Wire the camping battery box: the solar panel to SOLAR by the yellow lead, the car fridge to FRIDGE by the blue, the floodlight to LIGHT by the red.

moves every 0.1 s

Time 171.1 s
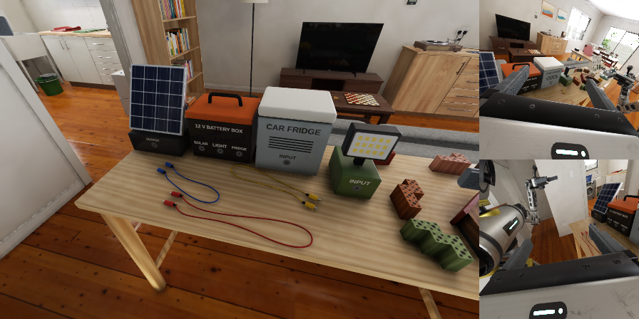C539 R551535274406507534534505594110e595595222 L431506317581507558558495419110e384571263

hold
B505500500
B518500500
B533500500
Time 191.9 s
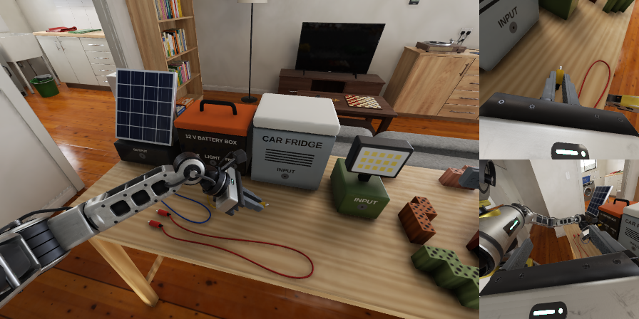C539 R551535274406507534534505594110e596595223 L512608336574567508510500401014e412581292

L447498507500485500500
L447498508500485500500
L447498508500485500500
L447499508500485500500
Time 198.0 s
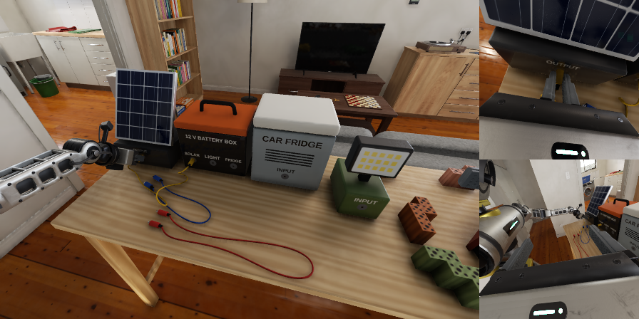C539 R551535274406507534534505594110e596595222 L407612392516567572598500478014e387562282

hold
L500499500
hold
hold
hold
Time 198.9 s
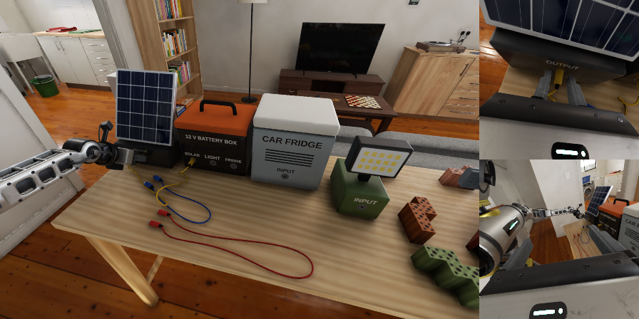C539 R551535274406507534534505594110e595595222 L407612392517567572597500478031e387562282

L499497497500500500506
L497485490
L496475483500499500500
L498474478500496500500
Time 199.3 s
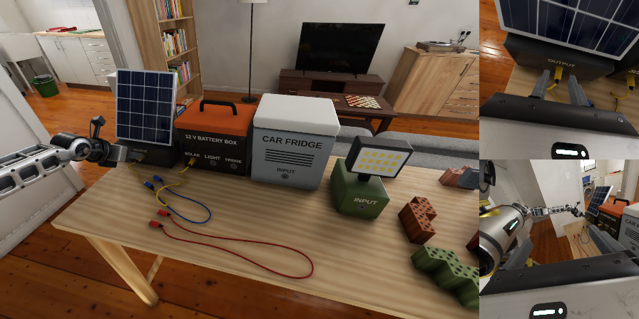C539 R551535274406507534534505594110e596595222 L406604386515567572598500479037e383557278

L503481479499491500500
L509490486499486500500
L513497493500483500500
L514499495500481500500
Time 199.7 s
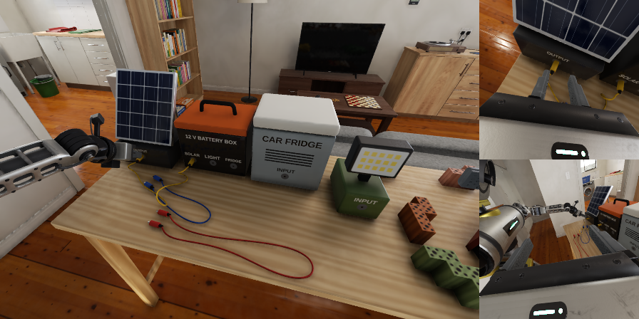C539 R551535274406507534534505594110e595595222 L410600381499568574600500501037e380553275

L514499495500481500500
L514498495501481500500
L514498495501481500500
L514498494500481500500
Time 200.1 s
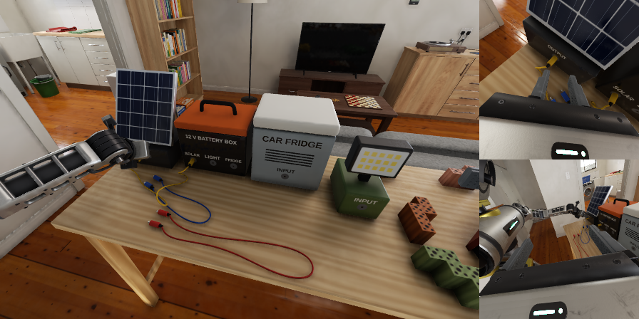C539 R551535274406507534534505594110e596595222 L417600378478567571596500529037e386563279

L514499493500482500500
L514500493500482500500e522515518
L514500493499481500500e519502523
L514499494500481500500e517492526
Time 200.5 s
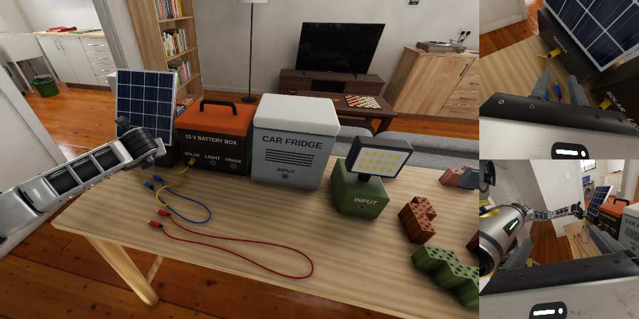C539 R551535274406507534534505594110e596595222 L422599376462567563585500552037e395569288

L514500493500482500500e517491525
L513504493500483500500e519495522
L510509494500487501500e517499516
L505517497499493500500e510501508
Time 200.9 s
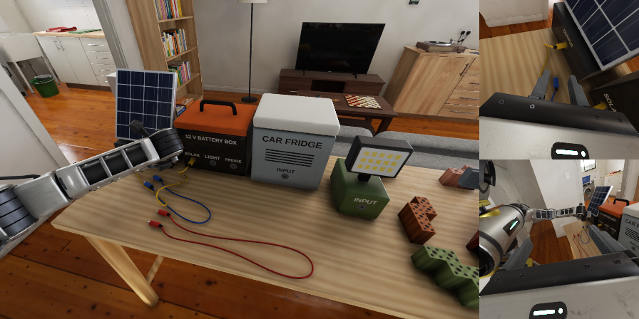C539 R551535274406507534534505594110e595595222 L428602373446567552569500572037e402566297

L501519499e503501502
L500512500500500500500
hold
hold
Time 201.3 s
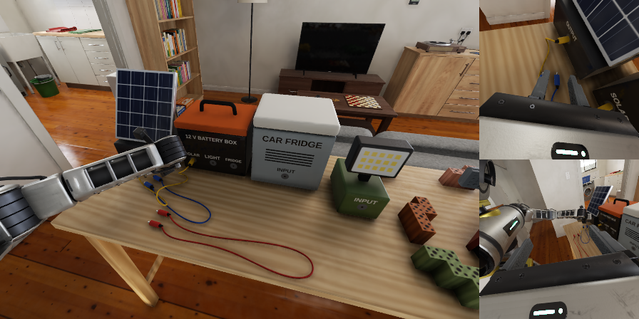C539 R551535274406507534534505594110e596595222 L428606373446567551569500573037e403567297

hold
hold
L498512503500499500494e503500502
L496523507500497500492e506501504
L496526507500497500500e507503504
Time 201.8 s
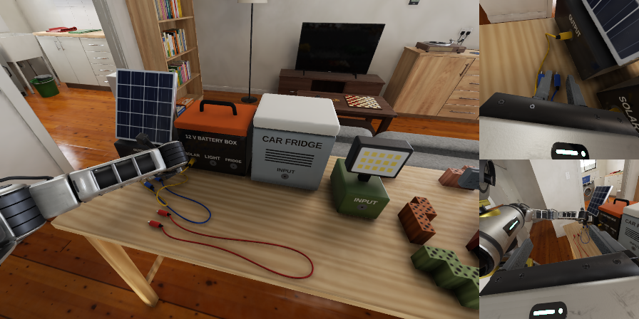C539 R551535274406507534534505594110e595595222 L427613375444567549567500575029e405567298

L497524505500498500500e506503503
L498521502e505502502
L500517501e503502500
L500510500e502501500
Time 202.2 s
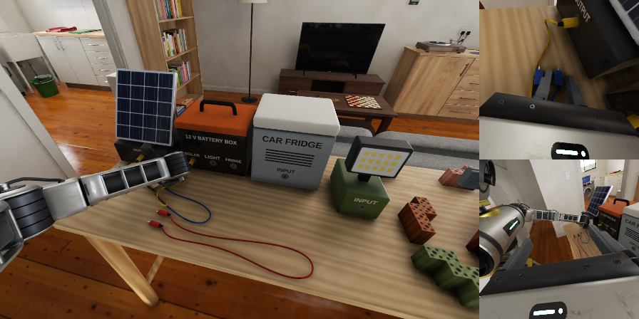C539 R551535274406507534534505594110e596595222 L426621376444567549566500575029e407568299

L500504500
hold
L500500499500500499472
hold
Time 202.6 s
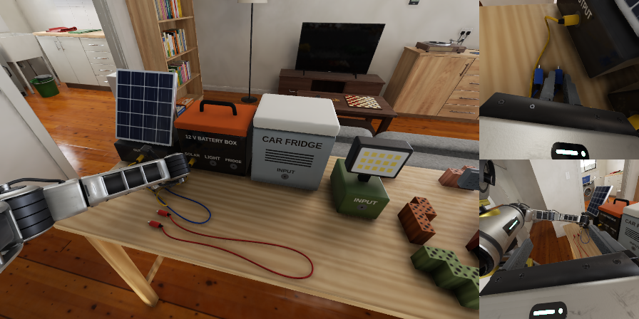C539 R551535274406507534534505594110e595595222 L426622375444567549566500575014e407569299

L500500500500500500500
hold
hold
hold
L500484500e495489504
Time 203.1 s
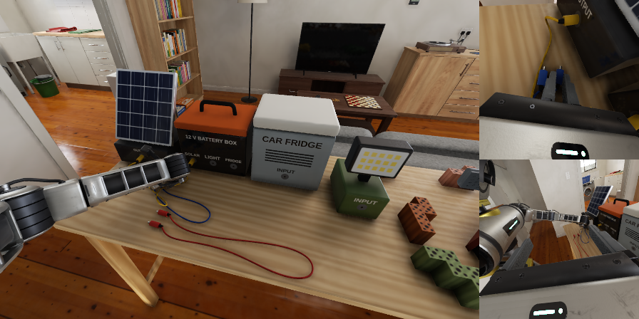C539 R551535274406507534534505594110e595595222 L426622375444567549566500575013e407569299

L501469500e491476508
L504459499500502500500e489472507
L509458496500506500500
L518471493500511500500
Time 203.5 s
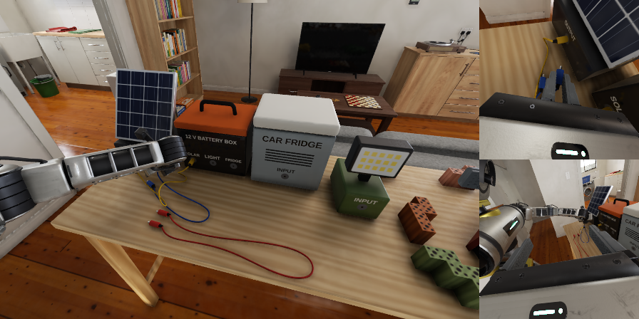C539 R551535274406507534534505594110e596595222 L427608375445567551568500574013e402558301

L527487491500516500500
L531496490500518500500
L530499489500518500500
L530499489500519500500
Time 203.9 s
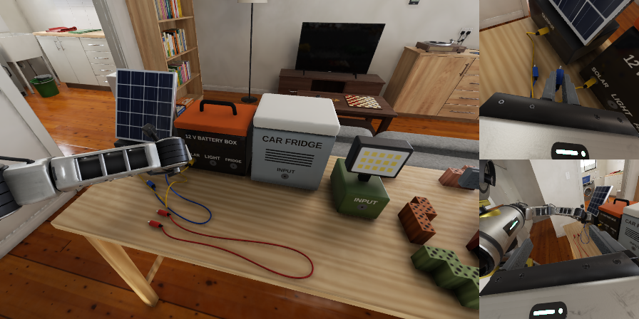C539 R551535274406507534534505594110e596595222 L441602370461567563585500552013e400557300

L531499489500519500500
L533500489500518500500
L534501489500518500500
L536504490500519500500
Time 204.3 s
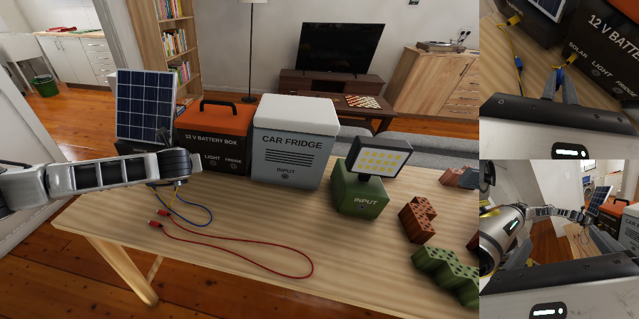C539 R551535274406507534534505594110e596595222 L455602365480567572596500526013e399558299

L538506492500519500500e506501504
L541508493500519500500
L543510494500518500500
L543512494499518500500
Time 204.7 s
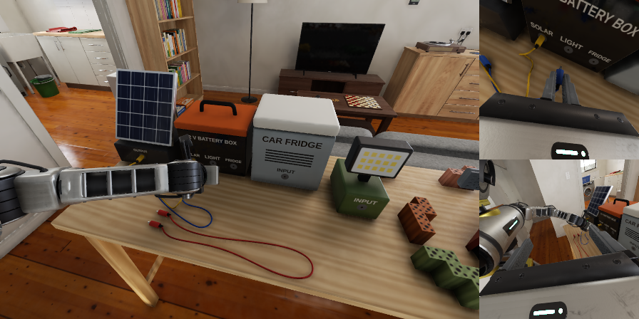C539 R551535274406507534534505594110e595595222 L473605362501567575600500498013e404560301

L541512497500517500500
L534511505500513499500
L524511514500509499500
L514509520e513500508
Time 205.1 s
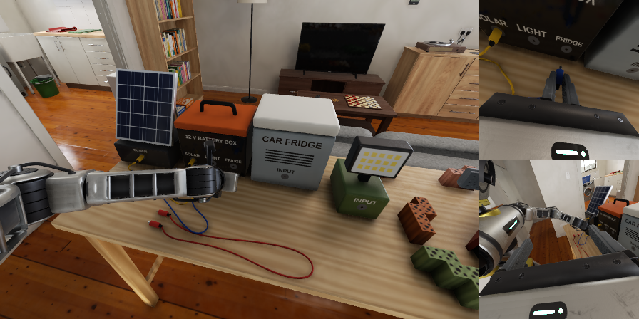C539 R551535274406507534534505594110e595595222 L488610365516567573598500478013e410563304

L508507521500501500500
L504503513
hold
hold
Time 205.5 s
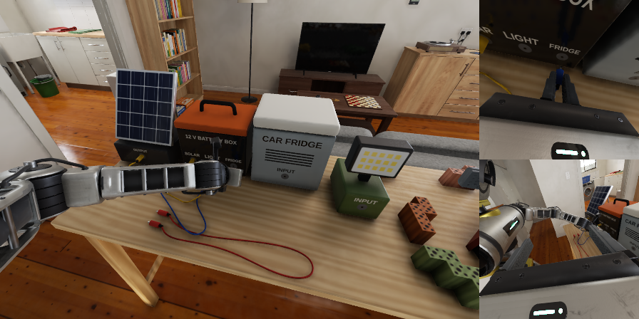C539 R551535274406507534534505594110e596595222 L490612370517567572597500477013e414563306

L499500500
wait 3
L500500501
L501500503
L501500505
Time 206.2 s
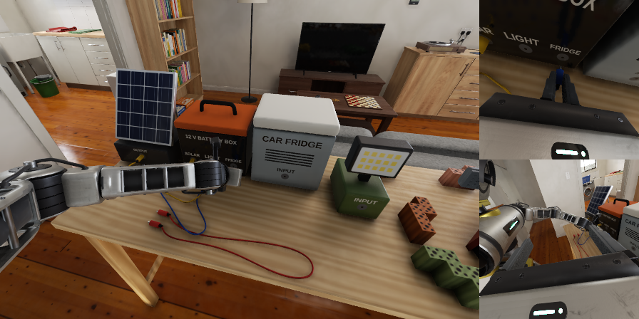C539 R551535274406507534534505594110e596595222 L490612371517567572597500477013e414563307

L501500505499500500500
L501500505
L501500505
L501500505
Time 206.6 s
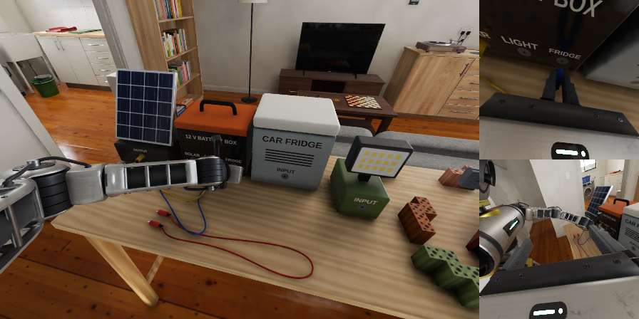C539 R551535274406507534534505594110e595595222 L490612373517568572597500477013e415563307

L501499505
L502499505
L502500506
L501500506
